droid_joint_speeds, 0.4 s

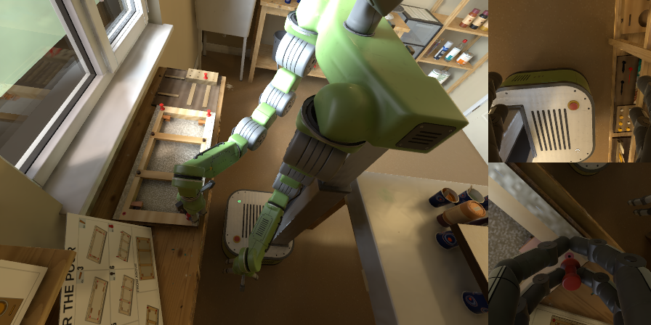R joints -55 15 39 56 124 142 44, 368 213 862, 0 0 -100, -72 70 0, 0, tips 19 -6 146, 18 7 146, -18 14 147, -18 -11 147. L joints 66 -25 -1 97 156 84 -97, 148 349 571, 0 0 -100, 99 -11 0, 126, tips 18 74 147, 18 -74 147, -18 -74 147, -18 74 147. Torso joints 689. Base. Camera 279 508 1636, -9 -57 -82, -99 -5 14

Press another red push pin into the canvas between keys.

[0.00, 0.00, -0.01, 0.01, 0.01, -0.01, 0.00, 1.00, 0.000, 0.000, 0.000, 0.000, 0.000, 0.000, 0.000, 0.000, 0.000, 0.000, 0.000, 0.000, 0.00, 0.00, 0.00, 0.00, 0.00, 0.00, 0.00, 0.00, 0.000, 0.000, 0.000, 0.000, 0.000, 0.000, 0.000, 0.000, 0.000, 0.000, 0.000, 0.000, 0.000, 0.000, 0.000, 0.000]
